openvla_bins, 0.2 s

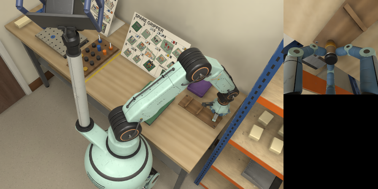R 409 115 1447, -1 55 84, 48 -73 49, 24, tips 0 -19 134, 17 11 134, -17 10 133. Base. Camera 1322, 0 -55 -83

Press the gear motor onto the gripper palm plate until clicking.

128 128 128 128 128 128 16 128 131 124 122 124 122 134 125 122 128 128 128
